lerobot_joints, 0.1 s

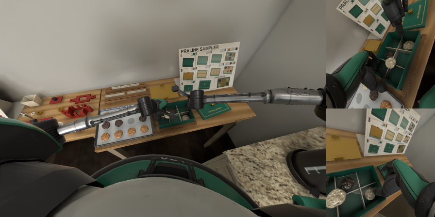R joints 82 34 -115 108 33 -73 121, 457 -89 98, 5 11 -99, 91 -41 0, 37, tips 15 11 125, 15 83 126, 6 43 74, -10 40 66, -22 39 59. L joints 29 42 -63 118 14 -68 53, 391 62 83, 0 0 -100, -96 28 0, 35, tips 15 -13 111, 15 -81 112, 6 -44 74, -10 -40 66, -22 -40 59. Torso joints 422. Base. Head 8 56. Camera 74 9 609, 55 8 -83, 14 -99 0
{"right_j1.pos": 81.9, "right_j2.pos": 34.3, "right_j3.pos": -114.9, "right_j4.pos": 108.3, "right_j5.pos": 32.9, "right_j6.pos": -72.8, "right_j7.pos": 121.1, "right_grip.pos": 38, "right_thumb_x.pos": 15.4, "right_thumb_y.pos": 11.1, "right_thumb_z.pos": 124.5, "right_index_x.pos": 14.9, "right_index_y.pos": 82.6, "right_index_z.pos": 125.7, "right_middle_x.pos": 6.5, "right_middle_y.pos": 43.4, "right_middle_z.pos": 74.2, "right_ring_x.pos": -9.6, "right_ring_y.pos": 40.1, "right_ring_z.pos": 65.7, "right_little_x.pos": -21.7, "right_little_y.pos": 39.1, "right_little_z.pos": 59.3, "left_j1.pos": 28.6, "left_j2.pos": 41.6, "left_j3.pos": -63.3, "left_j4.pos": 118.3, "left_j5.pos": 14.5, "left_j6.pos": -68.4, "left_j7.pos": 53.3, "left_grip.pos": 36, "left_thumb_x.pos": 15.4, "left_thumb_y.pos": -12.9, "left_thumb_z.pos": 111.1, "left_index_x.pos": 14.9, "left_index_y.pos": -81.3, "left_index_z.pos": 112.2, "left_middle_x.pos": 6.1, "left_middle_y.pos": -43.8, "left_middle_z.pos": 74.2, "left_ring_x.pos": -10.2, "left_ring_y.pos": -40.2, "left_ring_z.pos": 65.8, "left_little_x.pos": -21.6, "left_little_y.pos": -39.6, "left_little_z.pos": 59.0, "t1.pos": 421.8, "forward.pos": 0.0, "left.pos": 0.0, "turn_left.pos": 0.0, "pan.pos": 7.9, "tilt.pos": 55.6}

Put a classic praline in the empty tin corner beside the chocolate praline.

{"right_j1.pos": 77.9, "right_j2.pos": 30.9, "right_j3.pos": -114.8, "right_j4.pos": 109.5, "right_j5.pos": 25.3, "right_j6.pos": -72.2, "right_j7.pos": 131.3, "right_grip.pos": 38, "right_thumb_x.pos": 15.5, "right_thumb_y.pos": 10.8, "right_thumb_z.pos": 124.5, "right_index_x.pos": 15.0, "right_index_y.pos": 82.8, "right_index_z.pos": 125.7, "right_middle_x.pos": 6.5, "right_middle_y.pos": 43.4, "right_middle_z.pos": 74.0, "right_ring_x.pos": -9.6, "right_ring_y.pos": 40.0, "right_ring_z.pos": 65.6, "right_little_x.pos": -21.4, "right_little_y.pos": 39.2, "right_little_z.pos": 58.8, "left_j1.pos": 25.8, "left_j2.pos": 53.3, "left_j3.pos": -62.4, "left_j4.pos": 124.7, "left_j5.pos": 19.2, "left_j6.pos": -60.5, "left_j7.pos": 49.3, "left_grip.pos": 36, "left_thumb_x.pos": 15.5, "left_thumb_y.pos": -13.3, "left_thumb_z.pos": 110.7, "left_index_x.pos": 15.7, "left_index_y.pos": -80.8, "left_index_z.pos": 111.6, "left_middle_x.pos": 6.2, "left_middle_y.pos": -43.8, "left_middle_z.pos": 74.3, "left_ring_x.pos": -10.3, "left_ring_y.pos": -40.4, "left_ring_z.pos": 65.5, "left_little_x.pos": -21.6, "left_little_y.pos": -39.0, "left_little_z.pos": 59.6, "t1.pos": 422.8, "forward.pos": 0.0, "left.pos": -0.1, "turn_left.pos": 0.0, "pan.pos": 7.9, "tilt.pos": 55.6}
